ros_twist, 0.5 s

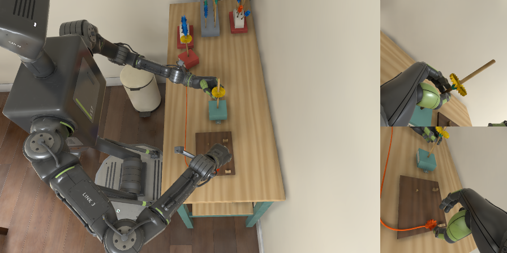R 500 -144 103, 0 0 -100, 58 82 1, 41, tips 15 19 124, 24 74 125, 6 74 125, -10 41 66, -21 39 59. L 528 142 128, 41 -91 -3, -91 -41 0, 4, tips 15 -37 124, 24 -56 126, 6 -55 125, -10 -43 56, -22 -42 51. Base. Camera 471 -515 1056, -6 48 -87, 100 -2 -8

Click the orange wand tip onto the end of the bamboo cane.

right_twist: {linear: {x: -0.001, y: -0.008, z: -0.009}, angular: {x: 0.00, y: 0.00, z: 0.00}}
right_gripper: {position: 0.041}
right_thumb: {thumb_x: 0.000, thumb_y: 0.000, thumb_z: 0.000}
right_index: {index_x: 0.000, index_y: 0.000, index_z: 0.000}
right_middle: {middle_x: 0.000, middle_y: 0.000, middle_z: 0.000}
right_ring: {ring_x: 0.000, ring_y: 0.000, ring_z: 0.000}
right_little: {little_x: 0.000, little_y: 0.000, little_z: 0.000}
left_twist: {linear: {x: 0.000, y: 0.000, z: 0.000}, angular: {x: 0.00, y: 0.00, z: 0.00}}
left_gripper: {position: 0.001}
left_thumb: {thumb_x: 0.000, thumb_y: 0.000, thumb_z: 0.000}
left_index: {index_x: 0.000, index_y: 0.000, index_z: 0.000}
left_middle: {middle_x: 0.000, middle_y: 0.000, middle_z: 0.000}
left_ring: {ring_x: 0.000, ring_y: 0.000, ring_z: 0.000}
left_little: {little_x: 0.000, little_y: 0.000, little_z: 0.000}
cmd_vel: {linear: {x: 0.000, y: 0.000}, angular: {z: 0.000}}
